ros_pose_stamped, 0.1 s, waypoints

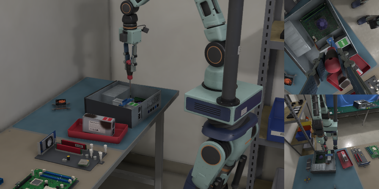R 482 37 265, 0 0 -100, -99 17 0, 29. Base. Camera -775 1574 945, 56 -73 -38, -79 -61 0
pose: {position: {x: 0.4821, y: 0.0367, z: 0.2655}, orientation: {x: -0.645, y: 0.765, z: -0.001, w: 0.000}}
gripper: {position: 0.0288}
base: {forward: 0.0000, left: 0.0000, turn_left: 0.000}

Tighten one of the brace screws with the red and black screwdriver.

pose: {position: {x: 0.4819, y: 0.0372, z: 0.2657}, orientation: {x: -0.746, y: 0.666, z: 0.000, w: 0.001}}
gripper: {position: 0.0195}
base: {forward: 0.0002, left: 0.0000, turn_left: 0.000}
